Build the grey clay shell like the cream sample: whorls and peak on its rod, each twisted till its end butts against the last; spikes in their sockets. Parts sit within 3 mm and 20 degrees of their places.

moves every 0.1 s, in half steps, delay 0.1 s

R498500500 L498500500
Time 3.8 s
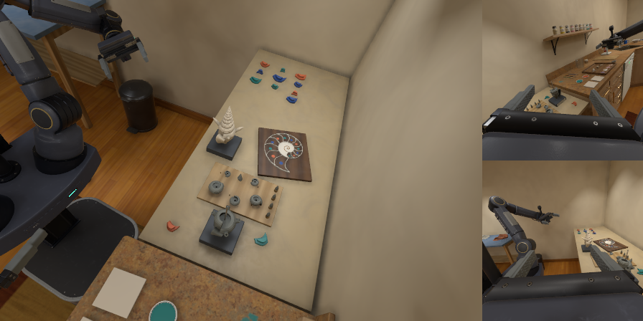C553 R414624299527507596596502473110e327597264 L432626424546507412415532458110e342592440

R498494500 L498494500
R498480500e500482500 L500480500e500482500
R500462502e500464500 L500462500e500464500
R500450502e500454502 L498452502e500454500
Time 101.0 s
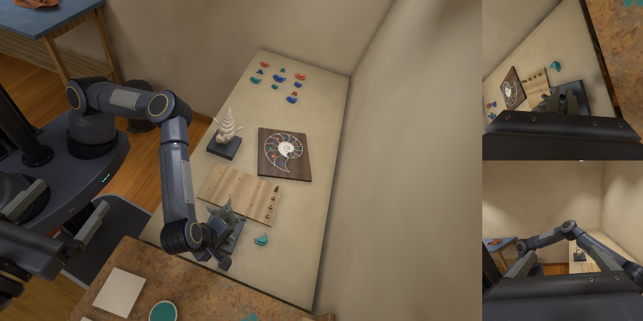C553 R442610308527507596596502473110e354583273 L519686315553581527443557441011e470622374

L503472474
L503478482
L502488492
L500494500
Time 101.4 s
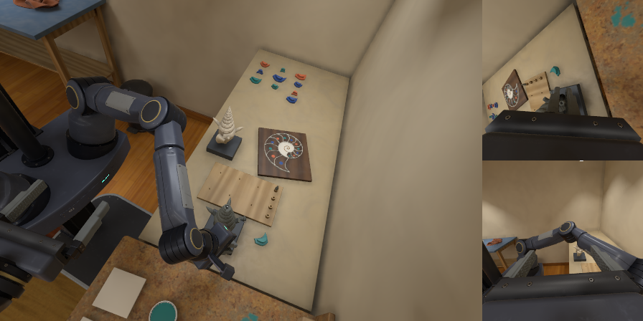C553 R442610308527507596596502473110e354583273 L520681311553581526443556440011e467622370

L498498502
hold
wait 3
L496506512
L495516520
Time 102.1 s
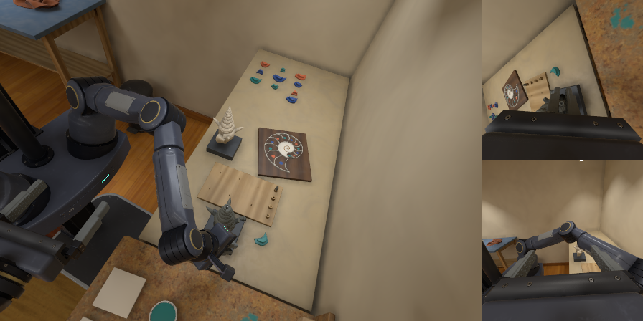C553 R442610308527507596596502473110e354583273 L520682311553581526443557441011e468622371

L495524528
L495528532
L495524528
L495516522
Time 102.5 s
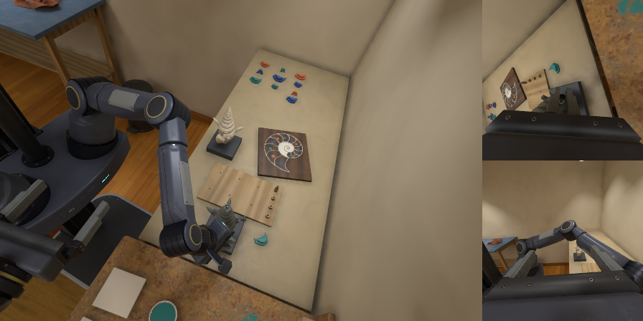C553 R442610308527507596596502473110e354583273 L519687317553581526443557441011e471621376

L495510514
L496508512
L498508512
L499508514
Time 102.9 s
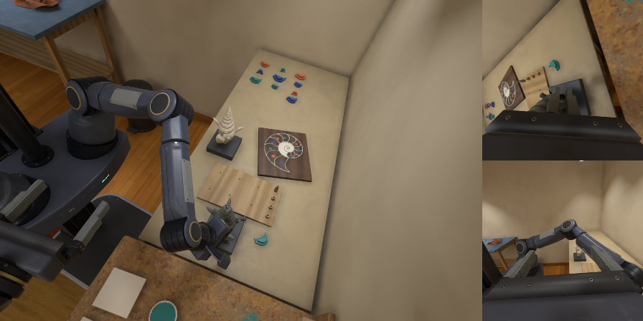C553 R442610308527507596596502473110e354583273 L519689319553581526443557441011e472621378

L497510516
L495512518
L497508514
L498502508
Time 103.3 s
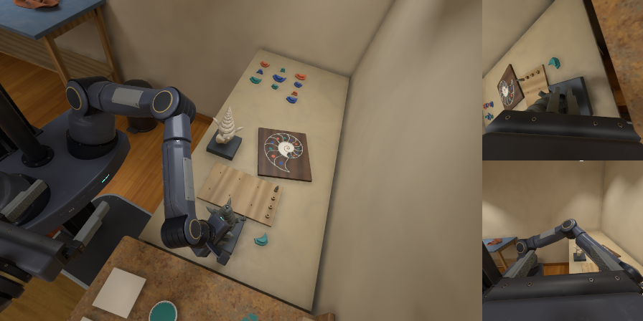C553 R442610308527507596596502473110e354583273 L518691321553581525443556440011e473621380

hold
hold
L498502508502500500514
hold
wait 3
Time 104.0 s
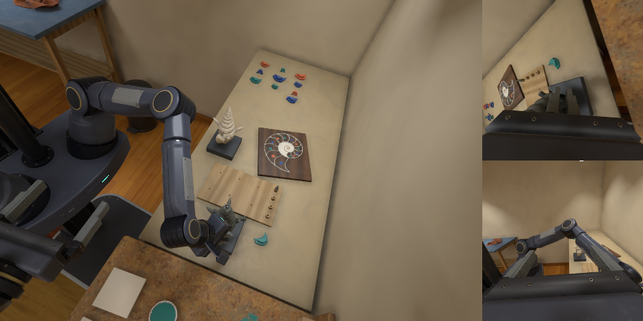C553 R442610308527507596596502473110e354583273 L518692322553580526443557441025e473621380

hold
L496492494
L493478486
L495464482498498498500e494498488
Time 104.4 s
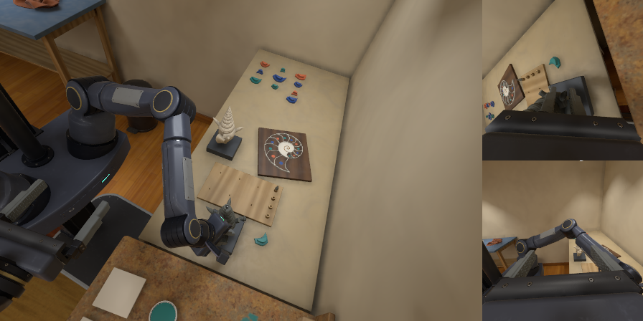C553 R442610308527507596596502473110e354583273 L518690321553580526443557441025e472620379

L505452486494498496500
L530450501490496494500
L561450524482492491500
L586452545475488487500
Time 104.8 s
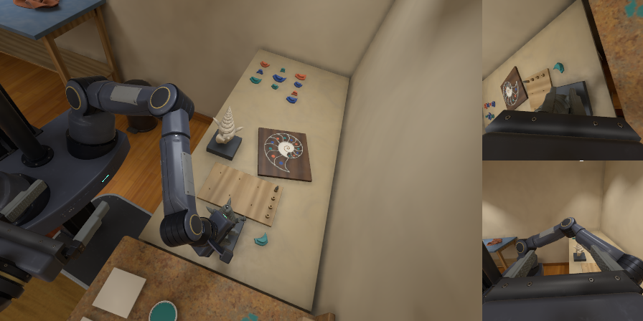C553 R442610308527507596596502473110e354583273 L524680320556580522447555435025e472618382

L596450554473488483500
L594454556471488483500
L595460564469486481500
L585478577467486481500
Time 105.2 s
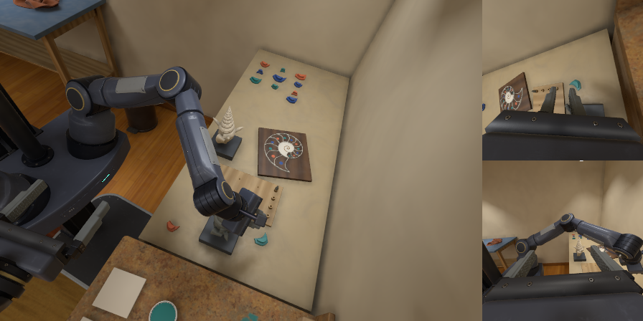C553 R442610308527507596596502473110e354583273 L544671331563577512460545420025e476614396

L576498589463484479500
L556520596465484479500
L536540599467486479500e506504598
L520554597469488481500
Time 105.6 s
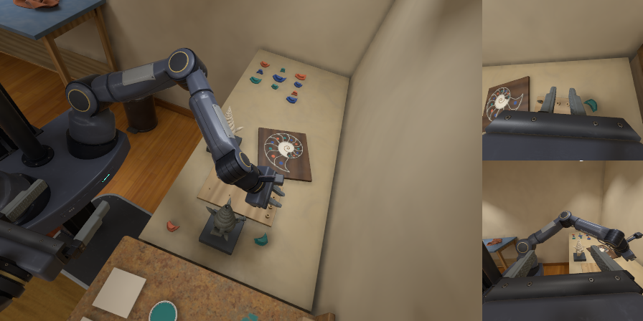C553 R442610308527507596596502473110e354583273 L557675351573568501476528407025e478612416

L510562596471488483500
L504568596471488485500
L502572596471486485500
L503568588473488487500
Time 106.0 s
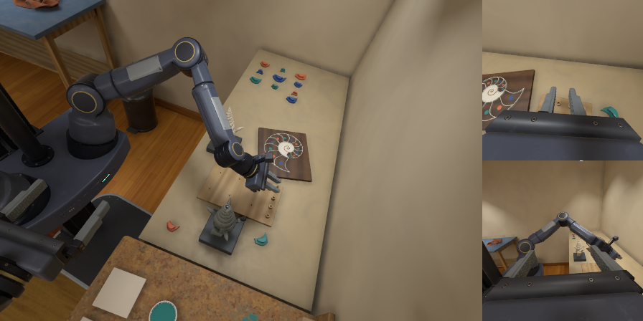C553 R442610308527507596596502473110e354583273 L559689371581559495486510401025e477616433

L507560568480492489500e504558560
L512550546486494491500
L513540522
L510522506
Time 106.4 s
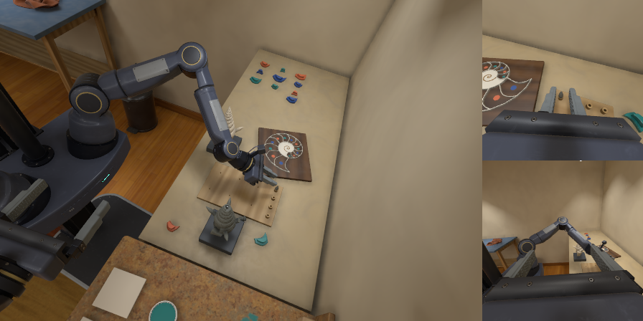C553 R442610308527507596596502473110e354583273 L562700381584553492491499400025e478627442

hold
hold
hold
hold
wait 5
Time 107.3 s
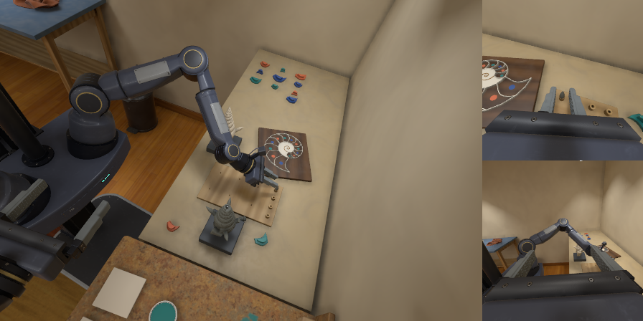C553 R442610308527507596596502473110e354583273 L562701381584553492491500400025e479628442

L498498498
hold
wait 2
L506508500
L512520498
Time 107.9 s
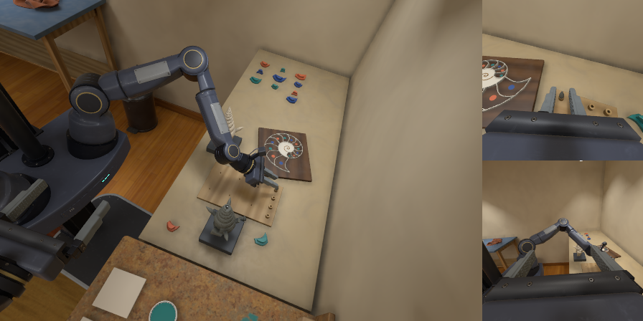C553 R442610308527507596596502473110e354583273 L562701381585553492491500400025e479628442

L518534497
L522538497502498500500
L518532499
L512522498500500500500
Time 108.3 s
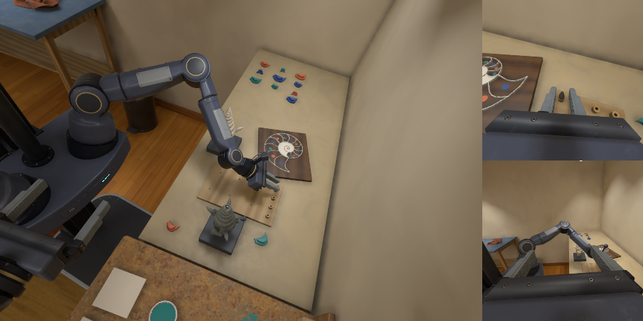C553 R442610308527507596596502473110e354583273 L567709380584553493492500400025e482635438

L504510500
hold
hold
L498498502500500500475
hold
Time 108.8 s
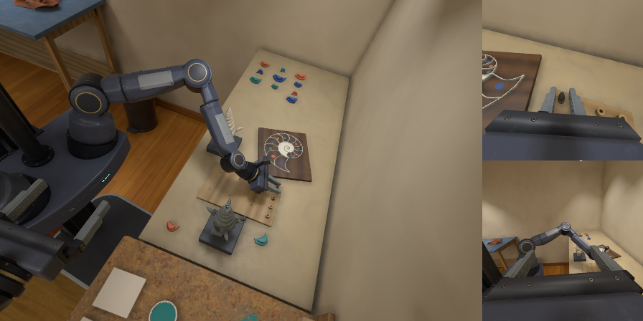C553 R442610308527507596596502473110e354583273 L568711380584553493492500400025e482637438

hold
hold
hold
hold
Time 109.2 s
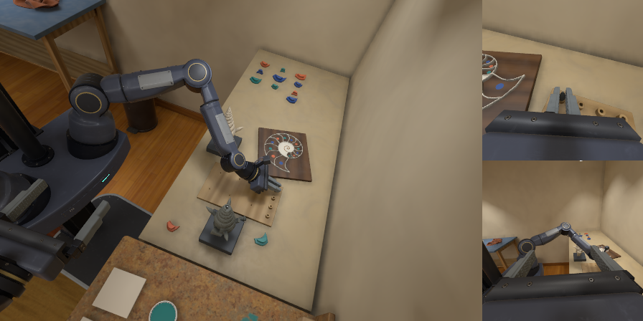C553 R442610308527507596596502473110e354583273 L568711380584553493492500400011e482636438

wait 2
L498482500
L496464496498502500500
L489454480494510508500
L481456465493520516500
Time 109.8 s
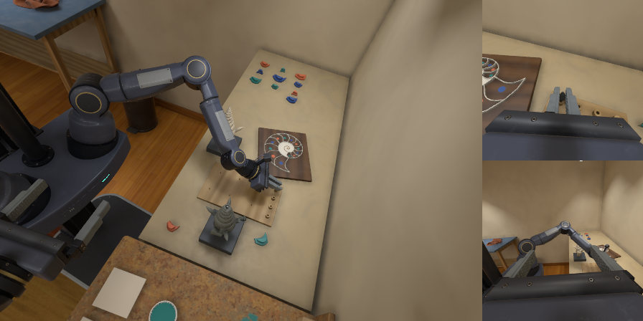C553 R442610308527507596596502473110e354583273 L567706378583555490489498401011e481632439

L474462453489526522500
L470474451489528522500
L470476451489528522500
L472476453489526522500e492468488
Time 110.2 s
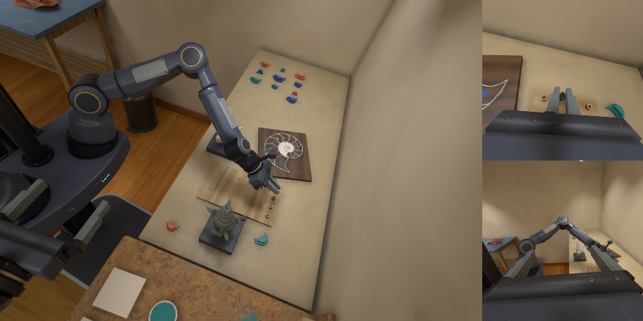C553 R442610308527507596596502473110e354583273 L562700368569566471471488405011e478620437

L474476453487526523500e498498506
L472478453487526523500e503530526
L470478453489526520500e509558534
L466476451489530522500
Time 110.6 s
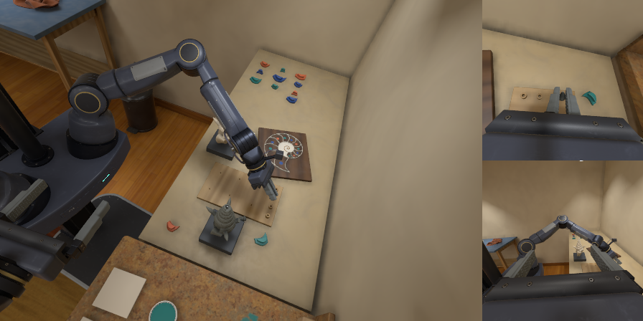C553 R442610308527507596596502473110e354583273 L556695358551572454457475413011e478624441

L457468436483538531500
L445458418480548541500
L441454412478552543500
L441454418478550539500
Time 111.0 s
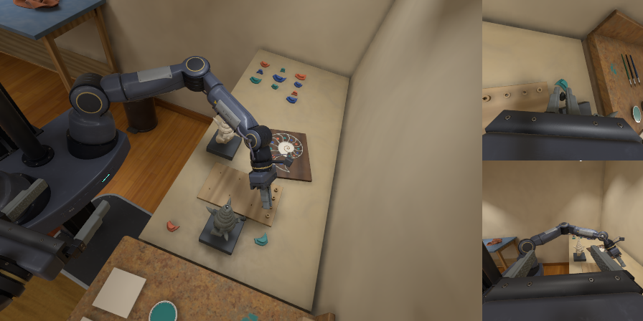C553 R442610308527507596596502473110e354583273 L546687343514574434443452434011e483639437

L443468436481540531500
L450486458487528523500
L461502477494516512500
L474510493498506504500
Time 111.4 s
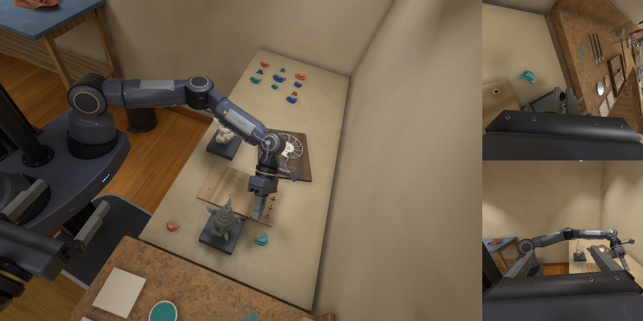C553 R442610308527507596596502473110e354583273 L537683333486567427440436452011e485646427

L484508501
hold
hold
hold
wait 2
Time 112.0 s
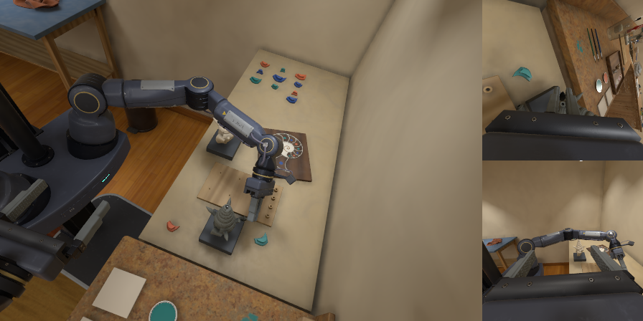C553 R442610308527507596596502473110e354583273 L535685333486567427440435452011e485646429

hold
L492502498
L486506499
L484506499
L486504501
L486504501
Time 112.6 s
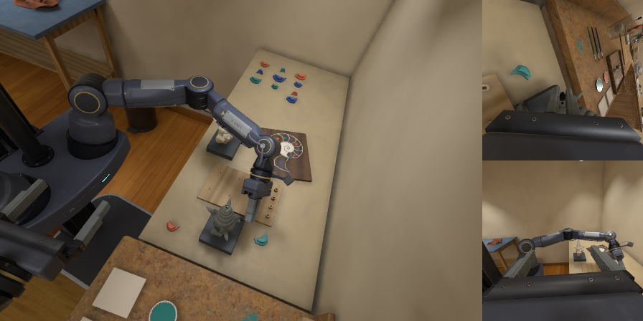C553 R442610308527507596596502473110e354583273 L533686333486567427440435452011e485647431

L488504500
L490506500
L488508500
L484512503
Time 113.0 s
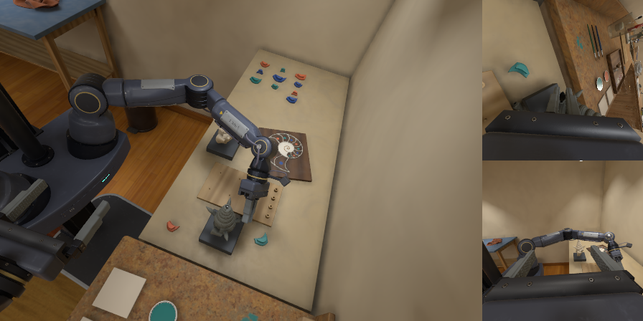C553 R442610308527507596596502473110e354583273 L531687333486567427440435452011e484647432

L480514503
L486508501
hold
hold
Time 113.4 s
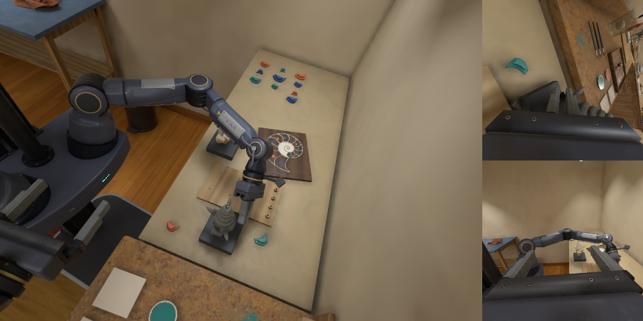C553 R442610308527507596596502473110e354583273 L528689333486567427440435452011e484648434

L496500500500500500514
hold
hold
hold
hold
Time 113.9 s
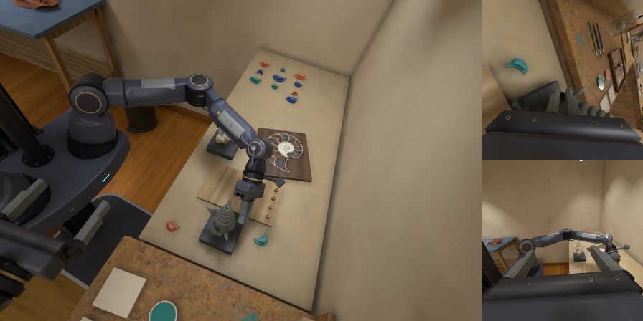C553 R442610308527507596596502473110e354583273 L528690333486567427440435452019e484648434

hold
L502492504
L508482510
L523464517500500500506
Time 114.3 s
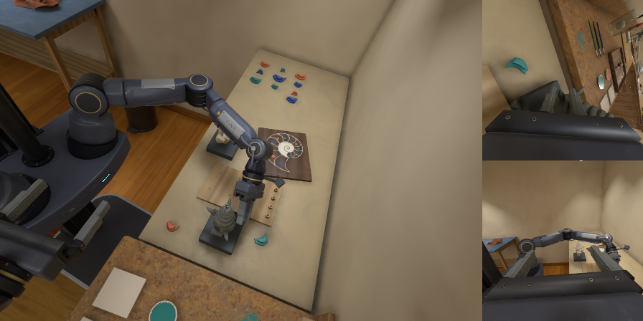C553 R442610308527507596596502473110e354583273 L528689333486567427440435452025e484647434

L539446523
L549436524500500500516
L551438518
L543452512500500500520
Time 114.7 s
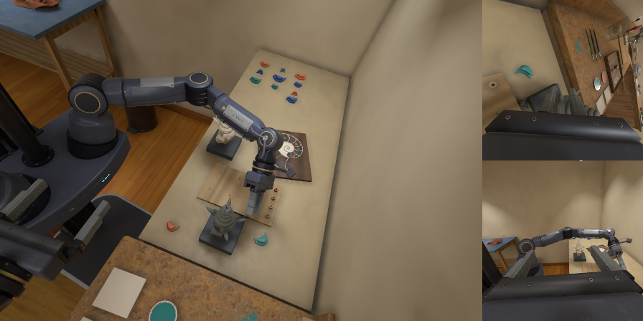C553 R442610308527507596596502473110e354583273 L537678338486567427441435452029e485643429

L530466507
L514480505
hold
hold
